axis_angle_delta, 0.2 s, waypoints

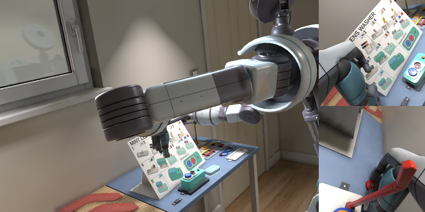R 848 -176 3, 10 2 -99, 20 98 4, 14, tips 24 32 133, 26 80 135, 9 54 93. L 508 250 219, 0 0 -100, -90 43 0, 20, tips 24 -30 133, 25 -86 135, 9 -54 93. Base. Camera -361 1078 740, 69 -68 -24, -72 -68 -14

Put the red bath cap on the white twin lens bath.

right position: 0.0 0.0 -0.1; gripper: 1.0; thumb: 0.0 0.2 -0.1; index: 0.1 -0.2 -0.1; middle: 0.0 -0.1 -0.4
left position: 0.0 0.0 0.0; gripper: 2.0; thumb: 0.0 0.0 0.0; middle: 0.0 0.0 -0.1
base: 0.0 0.0 0.0
